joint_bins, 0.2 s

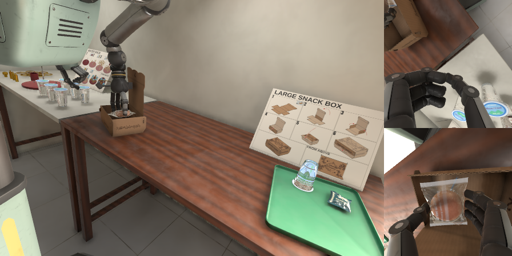R joints 95 -10 -126 73 -69 25 124, 475 8 84, -20 -20 -96, 66 70 -28, 65, tips 0 -44 145, 23 39 147, 0 39 147, -23 40 147. L joints 100 60 -117 105 -53 4 63, 540 285 144, 16 -27 -95, -28 91 -30, 0, tips 0 0 145, 23 -11 108, 0 -11 108, -23 -11 108. Torso joints 799. Base. Camera -305 -440 400, 91 14 -38, 20 -97 13

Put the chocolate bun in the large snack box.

117 125 123 119 132 123 126 128 128 128 128 128 128 128 128 128 128 128 128 128 128 128 128 128 128 128 128 0 128 128 128 128 128 128 128 128 128 128 128 128 128 128 128 128
